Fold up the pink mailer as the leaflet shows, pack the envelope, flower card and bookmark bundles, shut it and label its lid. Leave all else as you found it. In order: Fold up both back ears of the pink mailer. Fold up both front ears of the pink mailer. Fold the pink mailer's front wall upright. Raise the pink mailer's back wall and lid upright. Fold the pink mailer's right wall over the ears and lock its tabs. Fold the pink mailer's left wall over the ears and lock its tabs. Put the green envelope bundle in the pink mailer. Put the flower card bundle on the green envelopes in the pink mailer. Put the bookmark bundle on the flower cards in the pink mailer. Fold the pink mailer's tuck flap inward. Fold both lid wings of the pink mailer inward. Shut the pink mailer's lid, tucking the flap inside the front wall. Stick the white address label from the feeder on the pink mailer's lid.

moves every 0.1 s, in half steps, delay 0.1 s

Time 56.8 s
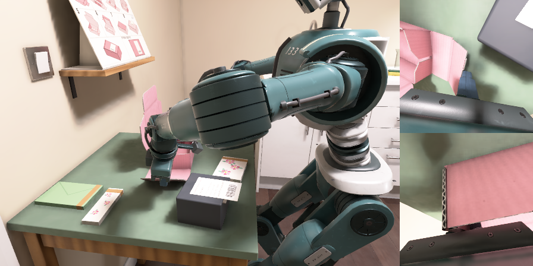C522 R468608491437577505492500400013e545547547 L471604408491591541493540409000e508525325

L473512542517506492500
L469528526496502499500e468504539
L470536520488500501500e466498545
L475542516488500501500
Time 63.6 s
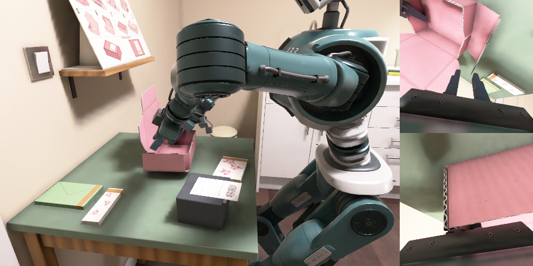C522 R468608491437577505492500400013e545547547 L463580423447575539491541409028e502512334

hold
L498502500
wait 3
L496504501
hold
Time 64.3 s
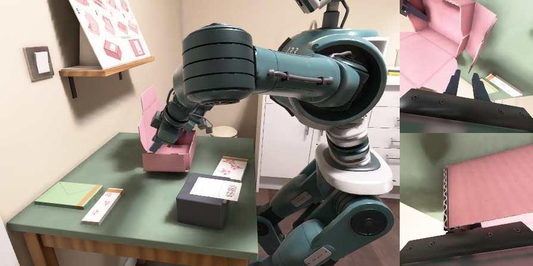C522 R468608491437577505492500400013e545547547 L463581422448575541492543410028e504513331

hold
hold
L498506484508500498497
L496512468517500494500
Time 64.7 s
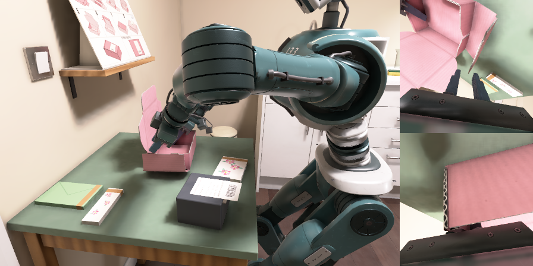C522 R468608491437577505492500400013e545547547 L462581422448575541492543410027e504513331

L496530460529502491500
L497546464535502492509e551562440
L499558478535502493500
L499558494532502494510
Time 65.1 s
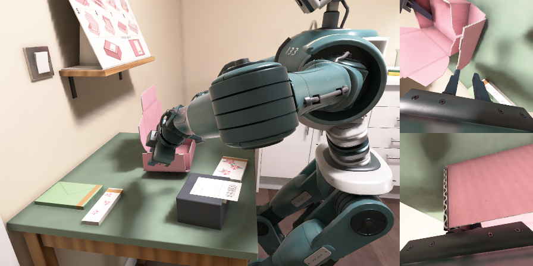C522 R468608491437577505492500400013e545547547 L462589414452567557494562422034e513522319

L499546504522500497500
L500532508514500499512
L501524520512500497500
L502520534510500498505
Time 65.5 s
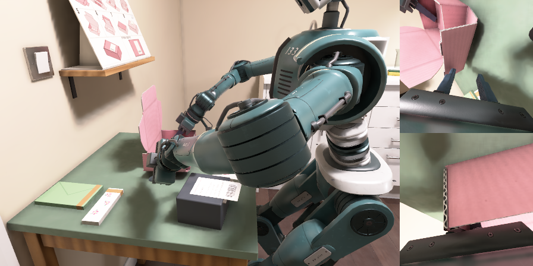C522 R468608491437577505493500400013e545547547 L462598415454558567495574433052e516533317

L503514545506500501500
L504508550504500501500
L504504552502500500500
L504504550500500498496
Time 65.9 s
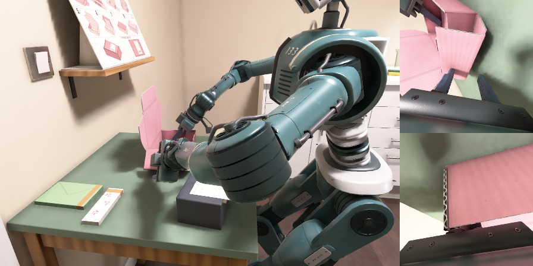C522 R468608491437577505493500400013e545547547 L463600424454555570495577436054e513540321

L501496539492498502500e470498530
L500486527484498504500e470480528
L501484520479498505500
L501486520472496505496
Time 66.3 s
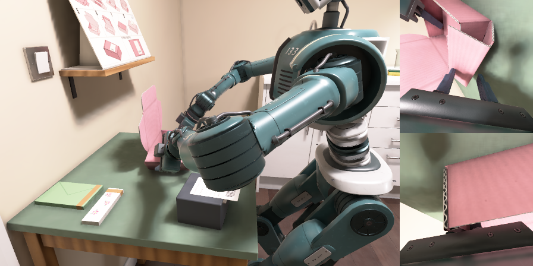C522 R468608491437577505493500400013e545547547 L464598432452559565495572431050e507541327

L501490522468496506500
L502492524465498508500
L500496527463498509500e455470570
L500498527463498507500
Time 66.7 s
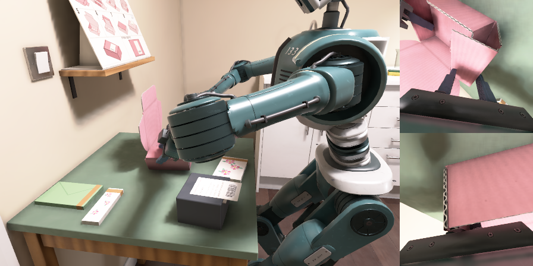C522 R468608491437577505493500400013e545547547 L464595437447570548493553415047e499536337

L500500525465498507500
L499502523465498508497
L501504520465498508500
L500506516465498508500
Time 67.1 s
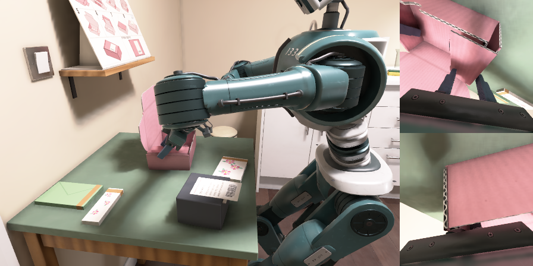C522 R468608491437577505492500400013e545548547 L465595442442577526492527404044e491530354

L499510513467500510500e487482573
L498512507473500509500
L499510502484500504500
hold
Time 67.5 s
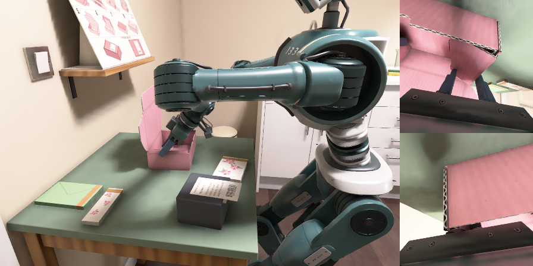C522 R468608491437577505492500400013e545547547 L465596444436577509492505400044e488527369

hold
hold
L500524500493500498500
L501544498488498495494
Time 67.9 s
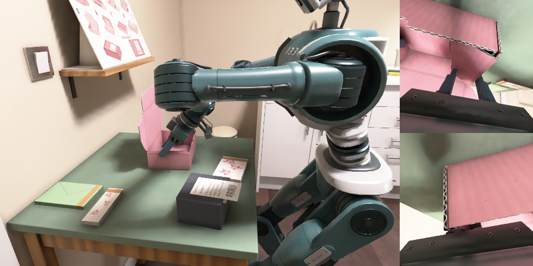C522 R468608491437577505492500400013e545547547 L465597444436577508492504400044e488527371

L503550495491498490500
L505546495496500484487
L505538495499500486500
L503526497500500490490
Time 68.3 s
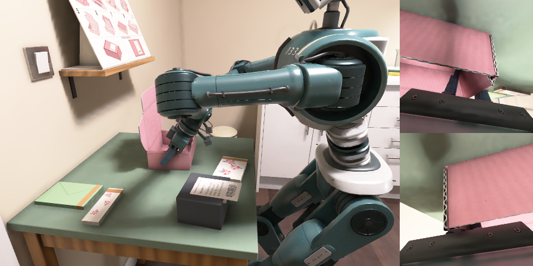C522 R468608491437577505492500400013e545547547 L466606442443582503493499400030e488531372

L500516492499500494490
L500510492500500498490
L500504492498500500490
L499498494499500502491e500492498
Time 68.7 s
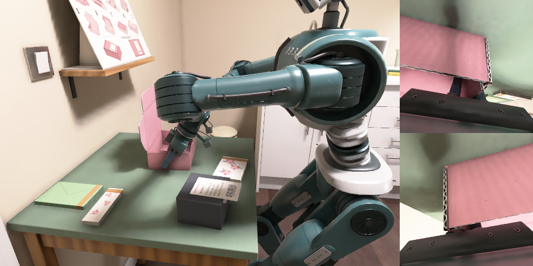C522 R468608491437577505493500400013e545547547 L466608440445584504492499400016e488533370

L497496497500500502492e500492500
hold
hold
hold
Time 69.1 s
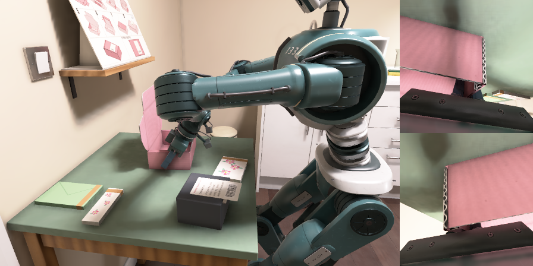C522 R468608491437577504493500400012e545547547 L466608440445583504492499400010e488532370

hold
L499500502498500500496
hold
L496502501501500506507
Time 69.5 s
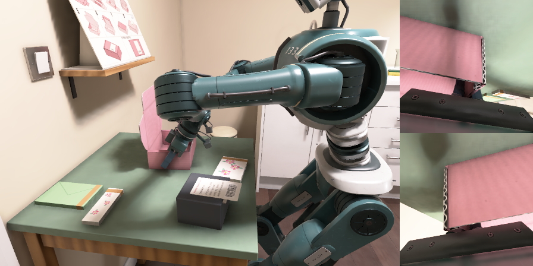C522 R468608491437577504493500400012e546547547 L466608440445583503492499400009e488532370

L490502500503500520500
L488504501502500526500
L488510501501500520500
L490522500
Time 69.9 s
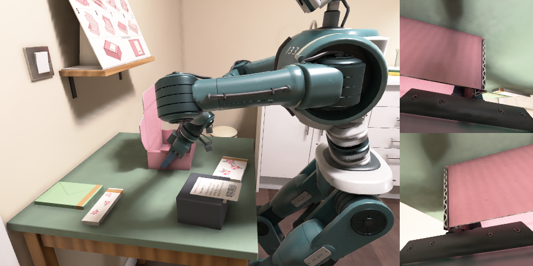C522 R468608491436577505492500400013e546547547 L465607440438578505492499400009e488533370

L492532500
L494538499e500518518
L496542499e500518518
L496544499e501526514
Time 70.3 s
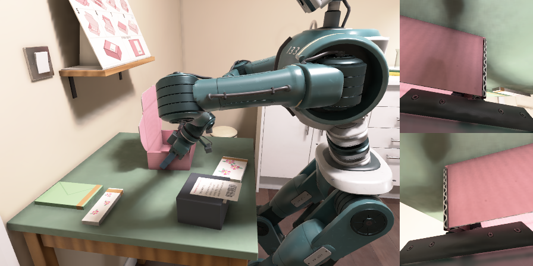C522 R468608491437577505492500400013e545547547 L465608440436577505492500400010e488533371

Le502530508
hold
hold
hold
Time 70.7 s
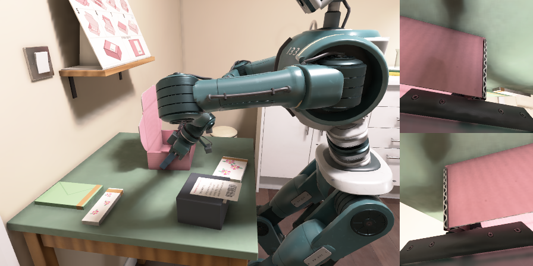C522 R468608491437577505492500400013e545547547 L465608440436577505492500400010e488534371

L496542499499500506510
hold
L496542499
hold
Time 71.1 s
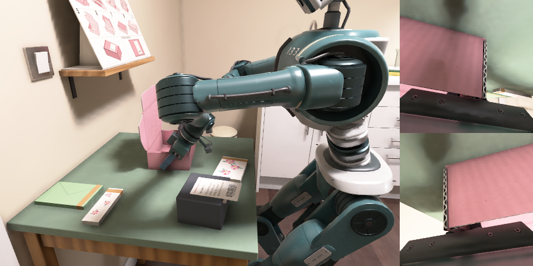C522 R468608491437577505492500400013e545548547 L465608440437577506492501400019e488534371

hold
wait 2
L495540497496498509494
hold
hold
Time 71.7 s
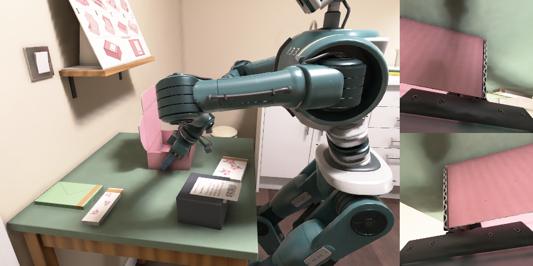C522 R468608491437577505492500400013e545548547 L465608440437578506492501400016e488534370

R502514500499500504511 L493530498497498511511
R505500503502502508500 L493506498
R509488504503502512500 L496486499
R515476503 L506470499e498482509
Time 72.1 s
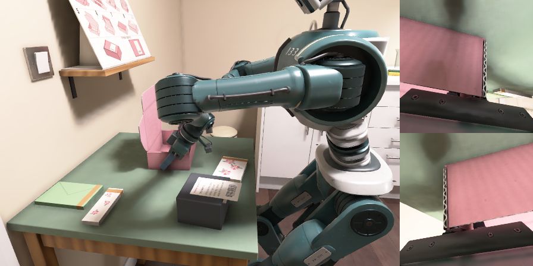C522 R468608491436577506492500400024e546548547 L465608440437578505492500400024e488533370

R528460497501500506503e512480514 L525454494500500508503
R548440493502498500500 L541438484500502502500
R559430482505492495509 L535432465501502498511
R567438463509482486500 L509444436502504493500
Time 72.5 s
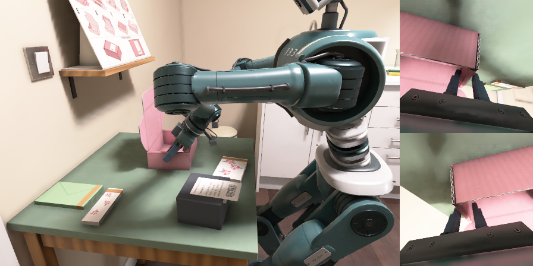C522 R475599491433574506492501400027e549544550 L470598438434575505491500400027e488527369

R569450446515472478514 L475458413502508489516
R567466430520462471500e457456473 L445474400501510485500e550472365
R566480422523454466517e443458460 L421486402503510485520e557480379
R565492419523448466500e440466449 L405494412500510484500e549488414
